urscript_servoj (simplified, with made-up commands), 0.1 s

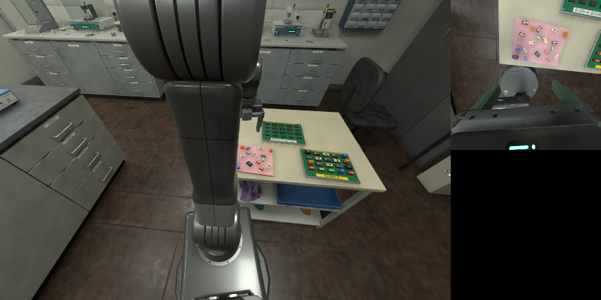R joints 10 10 101 0 69 -9, 388 -122 312, 0 0 -100, 0 -100 0, 110. Torso joints 408. Base. Camera -92 -7 737, 66 -6 -75, -9 -100 0
servoj([0.1671, 0.1724, 1.7622, -0.0013, 1.2064, -0.1657])
rq_move(0)
set_torso([0.408])
set_base([0.000, 0.000, 0.0000])

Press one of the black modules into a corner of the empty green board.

set_base([-0.017, -0.061, 0.0812])
